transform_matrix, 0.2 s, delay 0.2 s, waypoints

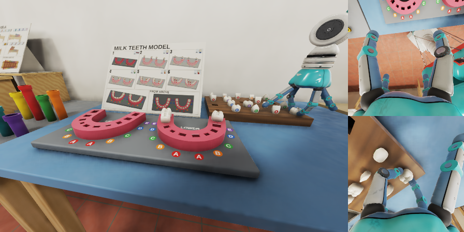R 282 -570 843, 1 0 -100, -78 62 -1, 21, tips 0 -18 123, 96 0 109, 0 17 124, -96 0 109. L 391 90 1091, 0 0 -100, 0 -100 0, 126, tips 0 73 123, 73 0 123, 0 -73 123, -73 0 123. Base. Head -29 23. Camera 159 -44 975, 81 -44 -39, -48 -88 0
right matrix: -0.622 -0.783 0.006 0.282 -0.783 0.622 -0.003 -0.570 -0.002 -0.006 -1.000 0.843; gripper: 0.021; thumb: 0.000 -0.018 0.123; index: 0.096 0.000 0.109; middle: 0.000 0.017 0.124; ring: -0.096 0.000 0.109
left matrix: 1.000 0.000 -0.001 0.391 0.000 -1.000 0.000 0.090 -0.001 0.000 -1.000 1.091; gripper: 0.126; thumb: 0.000 0.073 0.123; index: 0.073 0.000 0.123; middle: 0.000 -0.073 0.123; ring: -0.073 0.000 0.123
base: 0.000 0.000 0.000
head: -0.498 0.401

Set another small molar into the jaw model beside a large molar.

right matrix: -0.622 -0.783 0.006 0.282 -0.783 0.622 -0.003 -0.570 -0.002 -0.007 -1.000 0.851; gripper: 0.004; thumb: 0.000 -0.008 0.118; index: 0.089 0.000 0.114; middle: 0.000 0.001 0.116; ring: -0.089 0.000 0.114
left matrix: 1.000 0.000 -0.001 0.391 0.000 -1.000 0.001 0.090 -0.001 -0.001 -1.000 1.091
base: -0.001 0.000 -0.001
